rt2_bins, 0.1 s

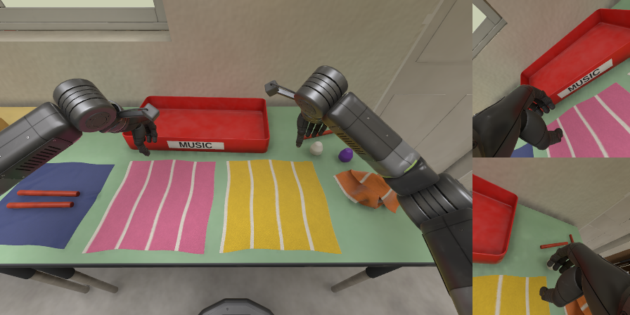R 570 -194 134, 0 0 -100, 86 -50 0, 41, tips 15 19 125, 21 75 126, 4 75 126, -12 76 122, -28 78 109. L 543 251 126, 0 0 -100, -100 0 0, 39, tips 15 -20 124, 21 -74 125, 4 -74 125, -13 -75 122, -28 -76 110. Base. Head 0 40. Camera 142 0 511, 68 0 -74, 0 -100 0

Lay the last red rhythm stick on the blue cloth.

0 128 128 128 128 128 128 146 128 128 128 128 128 128 128 128 128 128 128 128 128 128 128 128 128 128 128 128 128 151 128 128 128 128 128 128 128 128 128 128 128 128 128 128 128 132 105 128 128 128
